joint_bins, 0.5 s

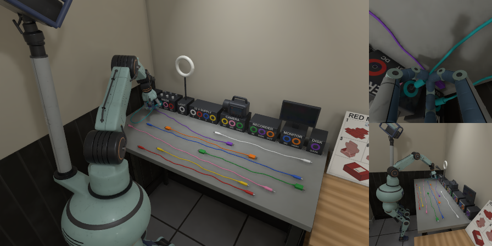R joints -28 49 69 -15 44 -63, 596 300 33, 25 0 -97, -19 98 -5, 0, tips 0 -11 132, 2 2 131, -8 4 131. Torso joints 269. Base. Camera -436 -607 786, 70 46 -54, 52 -85 -4

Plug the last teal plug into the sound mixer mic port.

129 133 117 130 133 124 8 128 128 128 128 128 128 128 128 128 128 128 128 128
